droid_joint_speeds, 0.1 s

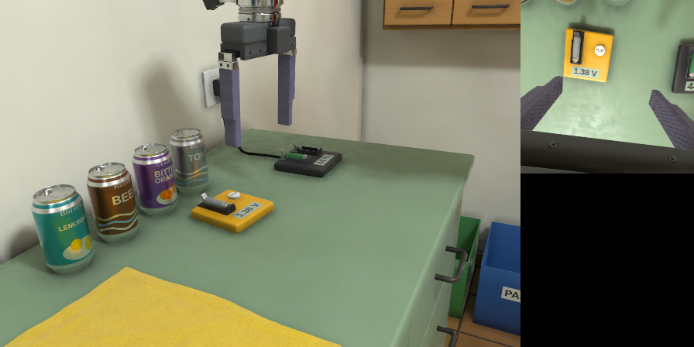R joints -65 49 39 0 89 27, 336 672 146, 2 5 -100, 61 -79 -2, 128. Camera -368 846 365, 90 -21 -38, -26 -97 -6

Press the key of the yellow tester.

done
